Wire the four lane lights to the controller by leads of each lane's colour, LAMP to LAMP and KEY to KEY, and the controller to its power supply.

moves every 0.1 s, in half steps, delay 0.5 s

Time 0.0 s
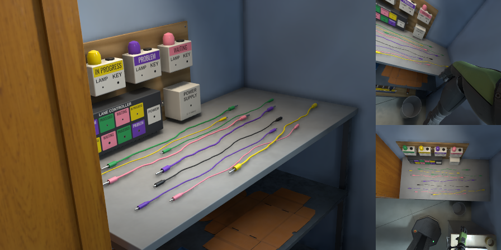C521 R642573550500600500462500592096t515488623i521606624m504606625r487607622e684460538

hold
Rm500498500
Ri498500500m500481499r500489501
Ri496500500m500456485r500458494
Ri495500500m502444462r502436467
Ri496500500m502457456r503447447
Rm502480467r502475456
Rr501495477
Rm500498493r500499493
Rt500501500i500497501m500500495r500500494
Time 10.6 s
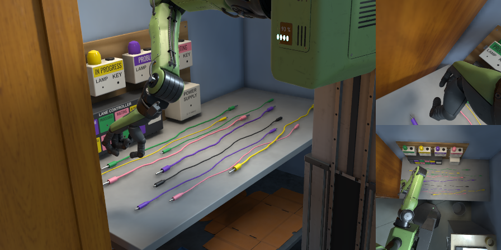C521 R453622518492600496405493530016t517525606i517569608m506544574r490540566e487529569

R482534500472486482500
R483526501470484483500
R487518506470484483500
R492510509470484483500
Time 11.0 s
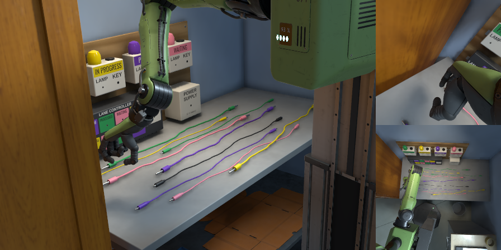C521 R448631524497599488406502534016t517525606i517569608m506544574r490540566e482525565

R495502512470484483500
R497492515469484484500
R501484517469484484500
R507478520470484486500
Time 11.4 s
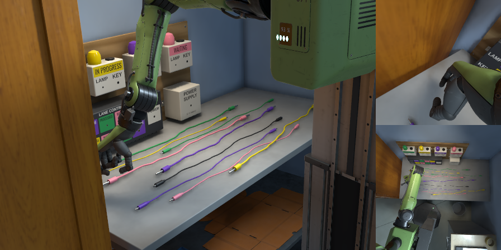C521 R445638524513594468405521522016t517525606i517569608m506544574r490540566e483526566

R509472526470484486500
R511466532470486486500
R509470545475494489500
R500482562487508490500
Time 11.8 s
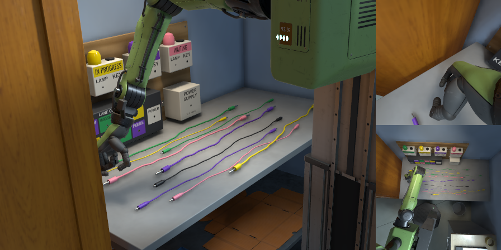C521 R444637526528583451406535505016t517525606i517569608m506544574r490540566e486527568

R490498584499522493500
R481514602512536495500
R477524603517544499500
R478524595517546501500
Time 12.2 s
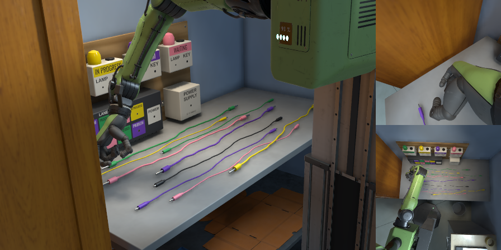C521 R446632531540569440410543489016t517525606i517569608m506544574r490540566e488529569

R482520578514540504500
R486516561509532505500
R492510540505520503500
R497506518504508502500
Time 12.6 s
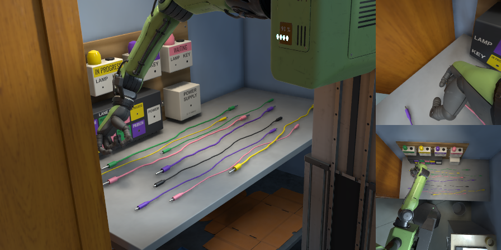C521 R443631551532567433412547505016t517525606i517569608m506544574r490540566e493532572

hold
R499500498500500500500
hold
hold
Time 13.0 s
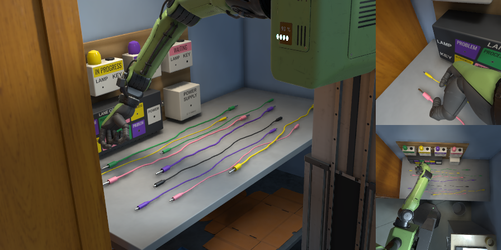C521 R439635565513573433415543531016t517525606i517569608m506544574r490540566e498535574

hold
R491512505506506508500
R483526511514510517500
R480532517518514521500
R477534519518516521500
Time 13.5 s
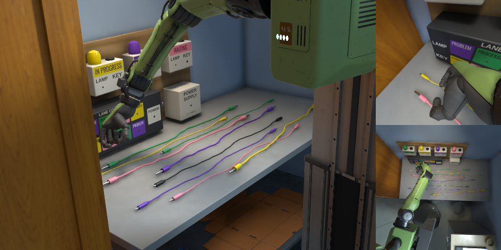C521 R438636568510574433416542535016t517525606i517569608m506544574r490540566e499536574

R479536518520518520500
R479536515520520517500
R482530513517518514500
R486524509513514510500
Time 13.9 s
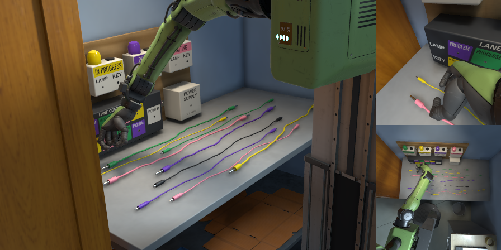C521 R436639570501579438415533541016t517525606i517569608m506544574r490540566e501538574

R494514505509508505500
hold
hold
hold
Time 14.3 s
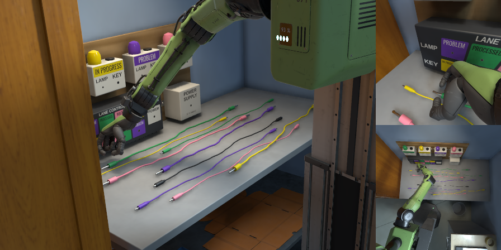C521 R430647574482585450418515555016t517525606i517569608m506544574r490540566e507548574

R511492485500500494500
R525486471501502486500
R539484462503502479500
R543488464505504475500
R535492486507504481500
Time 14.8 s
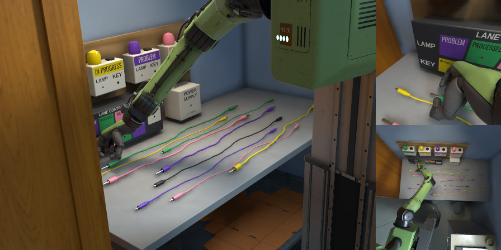C521 R429650575477587456421510560016t517525606i517569608m506544574r490540566e509553572

R524498516511504488500
R511502553514506498500
R501506575515506506500
R498508575515506508500
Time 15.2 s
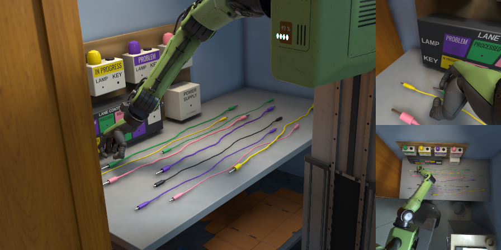C521 R434648570484589457422516561016t517525606i517569608m506544574r490540566e506544575

R499508558511506507500
R497504531507504505500
hold
R500500500
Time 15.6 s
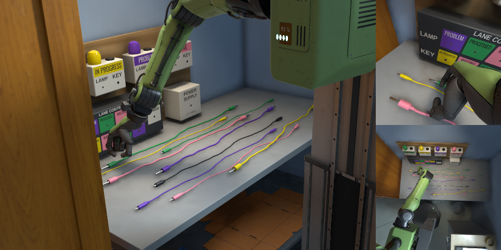C521 R439647573491593465426517565016t517525606i517569608m506544574r490540566e501537575

hold
R497500497500498500500t501504500i501496500
R483502483502494506500t501506499i501494498m500500499r500500499
R469508469505492509500t500503500i500497500m499500500r499500500
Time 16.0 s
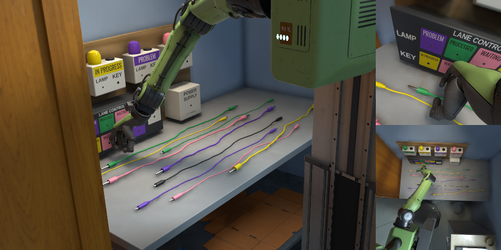C521 R439649586485595473428509569016t517525606i517569608m506544574r490540566e507542575

R473516471503494510500t500506498i501494497m500500499r500500499
R482522481502496509500t501513495i502488494m500500497r500500497
R491526492501498507500t500499500i500498500m500500501r501500500
R496528495500498506500i499504503r500500501
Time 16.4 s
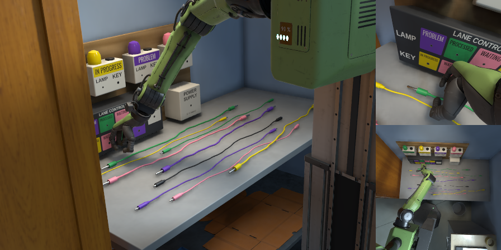C521 R438649586485595473428508569015t517525606i517569608m506544574r490540566e507543575

R499526498498500504500m500500502
R499520498497500503500
R500514500497500503500t500499501
R502510499
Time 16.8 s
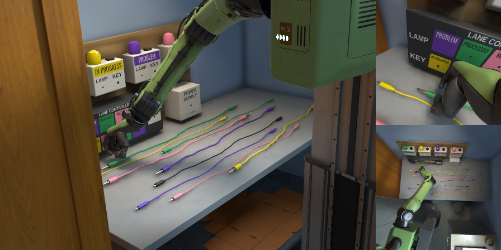C521 R433652581480595474425502566003t518533605i518561605m506543573r490540565e510551573

R502506499498500501500
hold
hold
hold
